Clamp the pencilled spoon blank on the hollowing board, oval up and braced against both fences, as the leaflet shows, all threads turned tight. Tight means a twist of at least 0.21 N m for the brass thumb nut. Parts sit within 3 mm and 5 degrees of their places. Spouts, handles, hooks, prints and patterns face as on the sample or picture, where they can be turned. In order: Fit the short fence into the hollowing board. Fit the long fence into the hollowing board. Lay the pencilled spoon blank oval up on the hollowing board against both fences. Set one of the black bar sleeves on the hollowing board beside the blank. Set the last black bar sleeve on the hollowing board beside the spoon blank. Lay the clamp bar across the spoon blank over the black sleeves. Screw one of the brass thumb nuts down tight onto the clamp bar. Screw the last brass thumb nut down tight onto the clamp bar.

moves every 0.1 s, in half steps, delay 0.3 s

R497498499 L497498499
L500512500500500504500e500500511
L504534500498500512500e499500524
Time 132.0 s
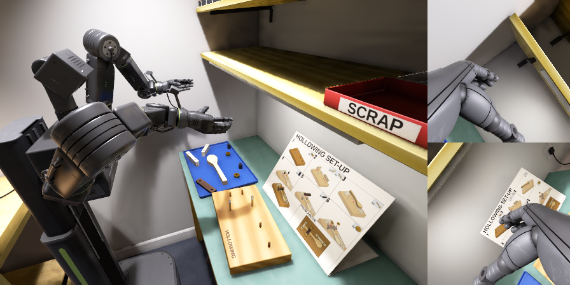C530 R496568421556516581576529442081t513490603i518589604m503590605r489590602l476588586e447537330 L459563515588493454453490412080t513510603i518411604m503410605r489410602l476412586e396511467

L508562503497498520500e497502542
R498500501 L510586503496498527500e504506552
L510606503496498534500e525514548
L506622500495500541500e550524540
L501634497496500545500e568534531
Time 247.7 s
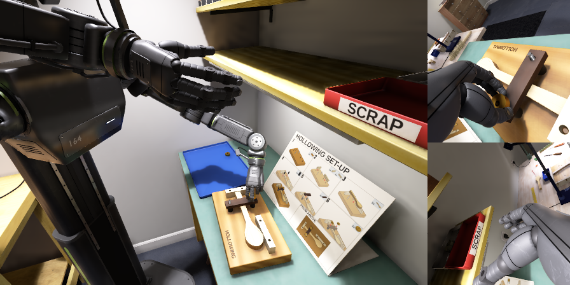C530 R499512330592516535529529409081t513490603i518589604m503590605r489590602l476588586e406481282 L522648410499600500527500596020t514476604i520445604m505441605r492465547l482465543e470580465

L503496497500494500500t499495499i500501500m500503499
L507494495499482498500t500501500i500499500m500499500r500501500
L507494495499444498500r501501500
L506496498501402497500t499501500i500498500m500498500
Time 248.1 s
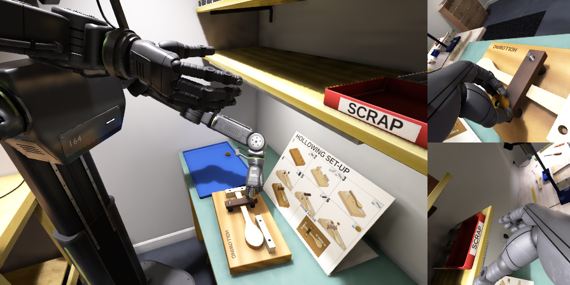C530 R499512330592516535529529409081t513490603i518589604m503590605r489590602l476588586e406481282 L522648410500600500527500596020t513476604i520446604m505441605r492464547l482465542e470580466

L500498500502370499500t499501500i500498500m500498500
L497496499499356498500t499502500i499498500m500497500
L496494495495352498500
L498494494494350496500m500498500e406572481
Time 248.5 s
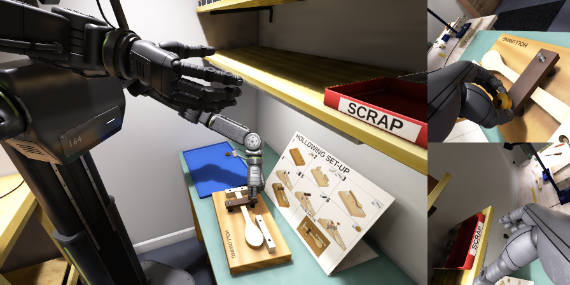C530 R499513329592516535529529409081t513490603i518589604m503590605r489590602l476588586e406481282 L523648410500600502494498600025t514478605i520442605m505439605r492465547l482465542e464581473

L500494496495348493500i499502499m500500499
L503494501498344494500t500502500i500501500m500502500r500501501l500501501
L502494506500340496500i500499500r499501503l500501503
L498496507501348497500t500502500i501498501l500502505
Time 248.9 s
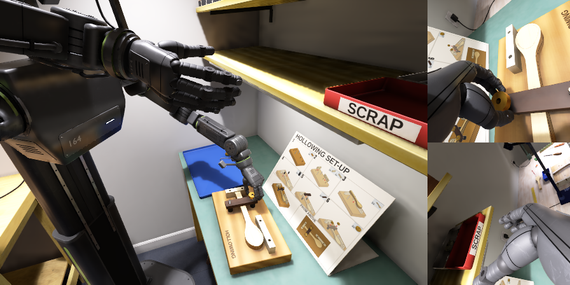C530 R499512330592516535529529409081t513490603i518589604m503590605r489590602l476588586e406481282 L522648409498600502432498573029t513480605i520440605m505437605r492465547l482465542e455585476

L495498504501386497500
Lr500499503l501501503
Lr500500503l501501502
Lr500500503l501501502
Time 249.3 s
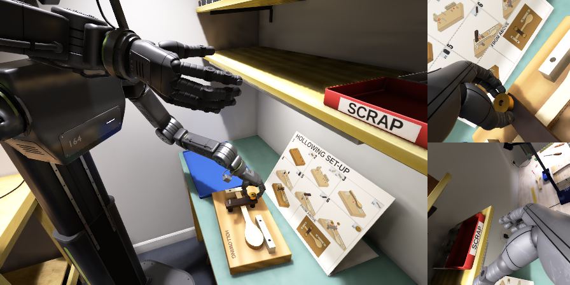C530 R499512329592516535529529409081t513490603i518589604m503590605r489590602l476588586e406481282 L523648409500600499400500500030t513482605i519440605m505438605r492466550l482466545e441600458

Ll500500501
Lr500500502l500500501
Lt500497500i500503500m500503500r500500502l500500501
L498498501500506500500t500495500i500505500m500505500
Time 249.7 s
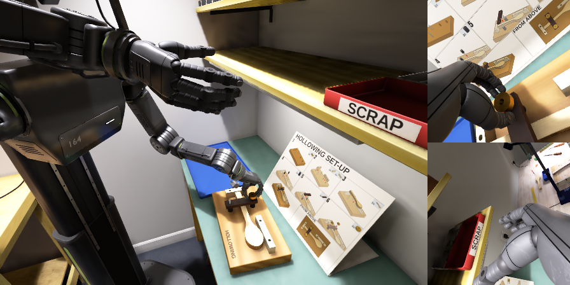C530 R499513329592516535529529409081t513490603i518589604m503590605r489590602l476588586e406481282 L523648409501600500404501471031t513482605i520439605m505439605r492466553l482467549e439603449

L498498501500518500500t500495500i500505500m500505500
L499498503500556500500t500495500i499500500m500501500
L499500503500598500500t500498499i499502499m500502499e533460605
L499500503500630500500t500494498i499505499m500504498r500500499l500499499
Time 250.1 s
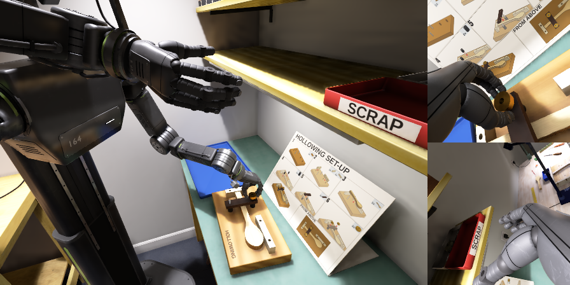C530 R499513329592516535529529409081t513490603i518589604m503590605r489590602l476588586e406481282 L523648409501600500404501472026t513479605i520441606m505441606r492466555l482468550e439603450

L499500503500646500500t500490497i500507499m500506498r500500497l501500498
L497498503498652501500t499488497i500506499m500506498
L500498504498652501500l501500498
L501498508498650501500m500506498r500500498l501500498
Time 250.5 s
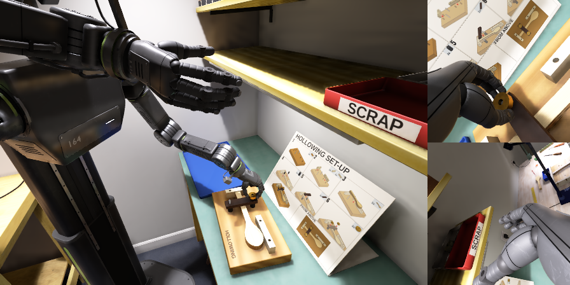C530 R499512329592516535529529409081t513490603i518589604m503590605r489590602l476588586e406481282 L523648409500600501403500523023t514478604i520443605m505442605r492466555l482467549e446595467

L504496509498648501500i499503499r500500498
L504494505496650500500r500500498l500500498
L503494501494644500500
L501494497492608501500i499506498r500500498l500500498
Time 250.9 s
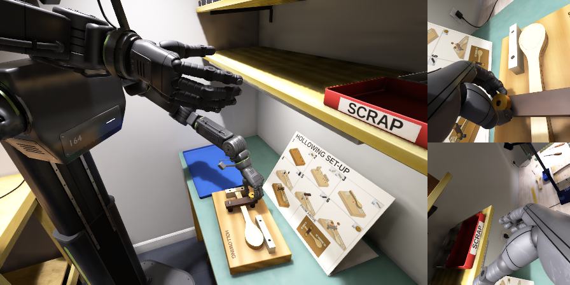C530 R499512330592516535529529409081t513490603i518589604m503590605r489590602l476588586e406481282 L522648409499600502443498582021t513478604i520445605m505442605r492466552l483467547e458583476

L501494497492564501500
hold
L499494498t497490497i499505499r500499498l500499499
L499494498500504500500
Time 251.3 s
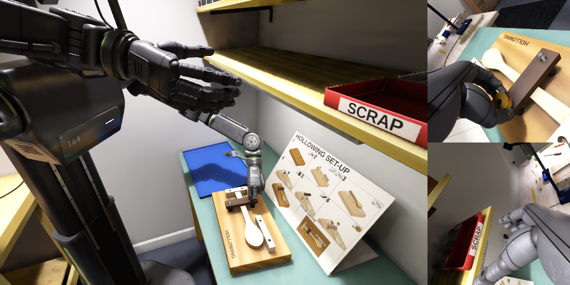C530 R499512329592516535529529409081t513490603i518589604m503590605r489590602l476588586e406481282 L523648410500600501514499599021t515477604i520443605m505442605r492466550l482467545e470579468

hold
hold
L499496498500494500500t498492498i500504499m500505499r500499499
L499496498500482500500t499497500i500501500m500502500r500499500
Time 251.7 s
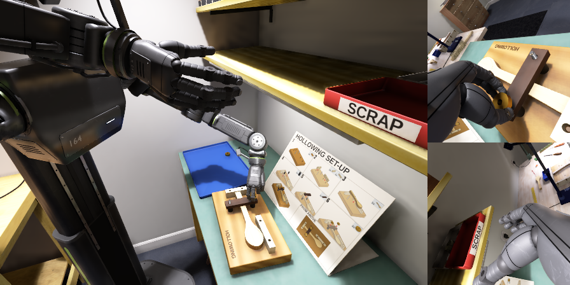C530 R499512330592516535529529409081t513490603i518589604m503590605r489590602l476588586e406481282 L523648410500600499526501596022t514477604i520443605m505442605r492465548l482466544e472578466

L499496498500444500500t500501500i500499500m500499500r500501500
L500498500502402499500t500501500i500498500m500499500r500501500
L498500501502372499500t500501500i500498500m500498500
L496498500499360498500t500502500i500498500m500497500e435514558
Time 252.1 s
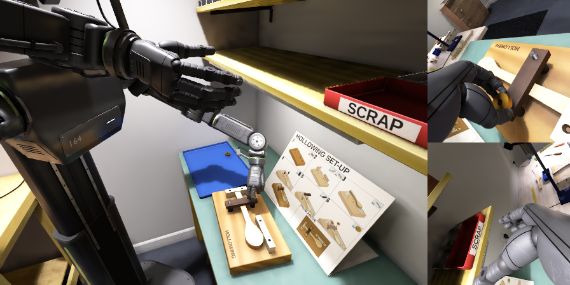C530 R499512330592516535529529409081t513490603i518589604m503590605r489590602l476588586e406481282 L523648410500600500524500597022t514478604i520443605m505442605r492465547l482466544e471578466

L494496496497356497500i499499500
L495494493494352496500
L500492494495348493500
L502492499497344493500
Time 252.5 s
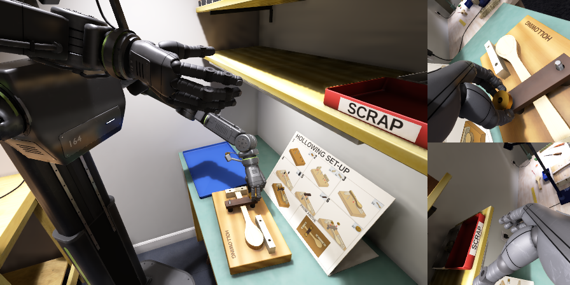C530 R499512329592516535529529409081t513490603i518589604m503590605r489590602l476588586e406481282 L523649410499600503466497594027t514479604i521440605m505439606r492466548l482466544e464579476

L504494505500342494500t499501500m500501500r500500502l500500501
L500496506502346495500t499502500r500501505l500501504
L498496505503382497500
L495498504
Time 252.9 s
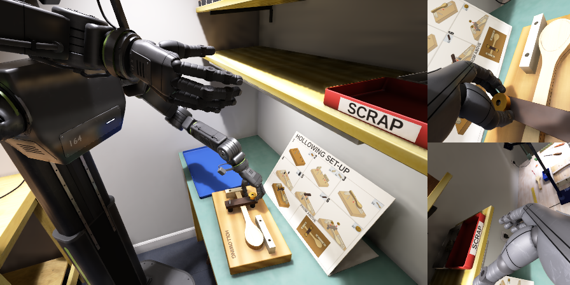C530 R499512330592516535529529409081t513490603i518589604m503590605r489590602l476588586e406481282 L522648409498600500409498542029t514481604i520439605m505438606r492466548l482466544e450591471

Lt499501500i500499500m501500500r500500502
L497500503502488499500l500500501
Lr500500502l500500501
Ll500500501
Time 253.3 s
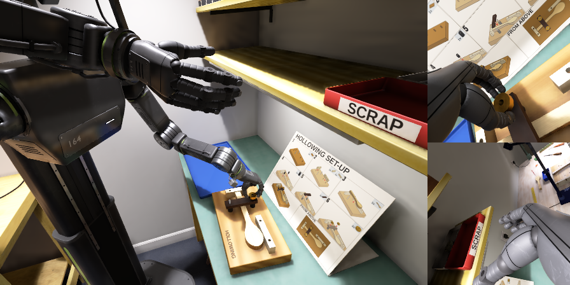C530 R499513329592516535529529409081t513490603i518589604m503590605r489590602l476588586e406481282 L523648409500600499403500474031t513482604i520439605m505439605r492467552l482467547e441601452

Lt500498500i500503500m500503500r499500502l500500502
L497500499500504500500t500495500i500505500m500506500
L498500501500516500500i500505500
L498500501500552500500t500495500i500505500m500501500
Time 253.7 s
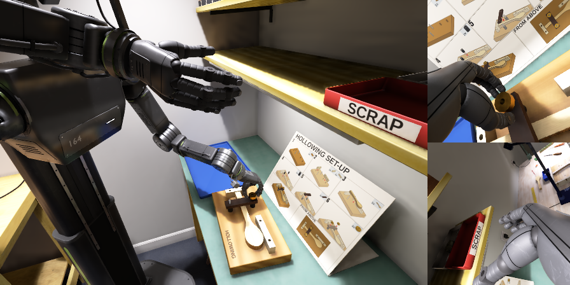C530 R499512330592516535529529409081t513490603i518589604m503590605r489590602l476588586e406481282 L523648410500600500404500471031t513483604i520438605m506439605r492467554l482467549e441601452

L499500503500594500500t500499500i500501500m500502499
L498500501500628500500t500495499i500503499m500504499r500499499l501500499e551434624
L498500501500646500500t501491498i499505499m500507498r500500498l501500498
L496498501498652501500t501488497i499507498m500507498r500500497
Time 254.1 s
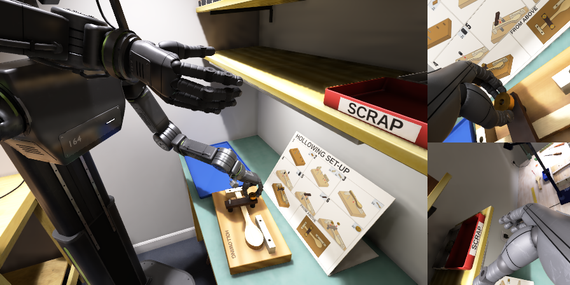C530 R499513329592516535529529409081t513490603i518589604m503590605r489590602l476588586e406481282 L523648409500600500401500485024t513479605i520442606m506442606r491467555l482467550e442600458

L497498503498650501500l501500498
L498498507498646501500t503489497r500500498l501500498e599412532
L500498506498644501500t505488497i500504499m500507498r500500498
L500496504496646501500t504489497i500505499r500500498l500500498
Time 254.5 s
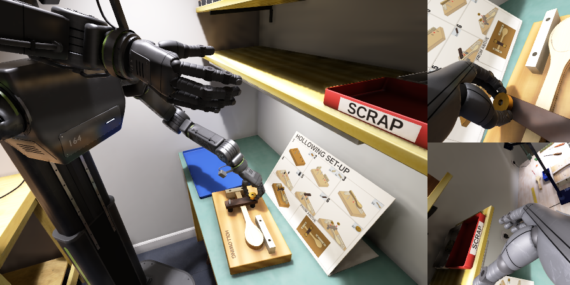C530 R499512330592516535529529409081t513490603i518589604m503590605r489590602l476588586e406481282 L523648409500600501420499560023t511478604i520443605m505443605r491467553l482467548e456585476

L497494499494646500500
L495494498492616501500t500491498i499508499r500500498l500500498
L495494498494572500500
L495496498496534501500i499507498r500499498l500499498
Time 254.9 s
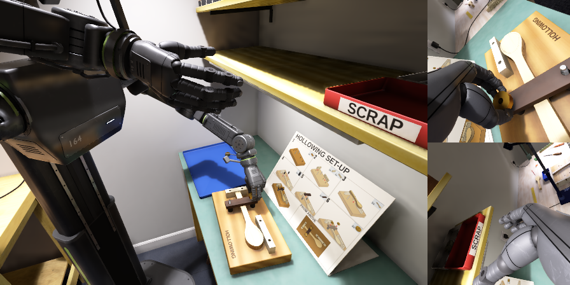C530 R499513329592516535529529409081t513490603i518589604m503590605r489590602l476588586e406481282 L523648410500600503486497599022t514477604i520442605m505443605r492467551l482467546e468578472

Lt500491498i499506498m500506498r500499498
L496496500t501490497m500507497
Lt501489497r500499499l500499499
Lr500499499
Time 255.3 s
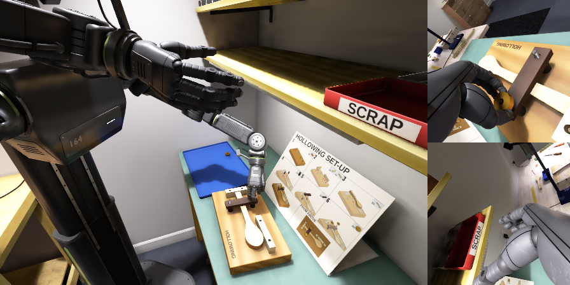C530 R500513329592516535529529409081t513490603i518589604m503590605r489590602l476588586e406481282 L523648409500600499525501597022t513478604i520443606m505443606r492467549l482467544e472578467

Lt501490498i499505499m500505498
L496496500500496500500t501496499i500502499m500502499
L496496500500486500500t500501500i500499500m500499500r500501501l500501501
L496496501502452499500t500501500i500499500m500499500
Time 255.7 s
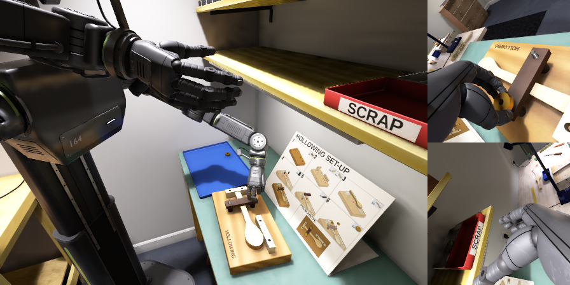C530 R499513329592516535529529409081t513490603i518589604m503590605r489590602l476588586e406481282 L523648409500600499527501596022t512478604i520443605m505443605r492465548l482466543e472578466

L496498501502410499500t500502500i500498500m500498500
L496500501502376499500t500502500i500497500m500498500
L496498500499362498500t500503500m500498500e436514560
L494496496497356497500t500502500
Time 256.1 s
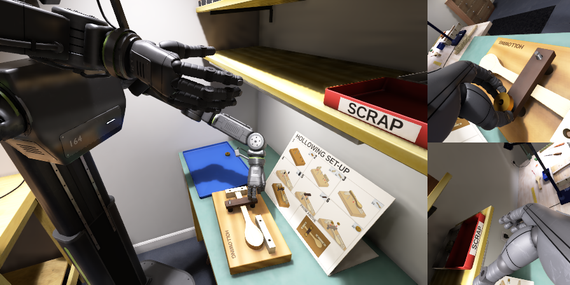C530 R499512329592516535529529409081t513490603i518589604m503590605r489590602l476588586e406481282 L523648410500600501507499600026t512480604i520441605m505441606r492466548l481466544e469578470

L497494493494352496500e408570496
L500492494495348493500e398594454
L504492499497344493500m500502499
L504492505500340494500m500500499
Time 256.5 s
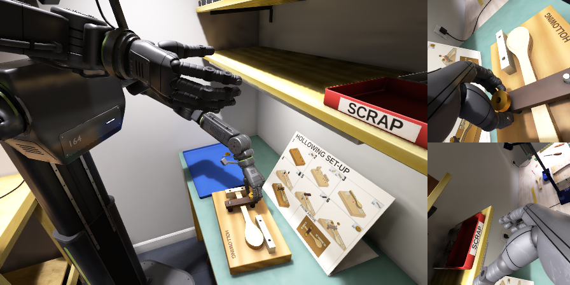C530 R499512330592516535529529409081t513490603i518589604m503590605r489590602l476588586e406481282 L522649410498600503444497583032t512482604i520438605m505437606r492466549l481466544e462580477

L503494507500342496500r500500502l501500501
L498496507502374495500m500499500l501501502
L495498504503420497500
Lr500500502l500500504
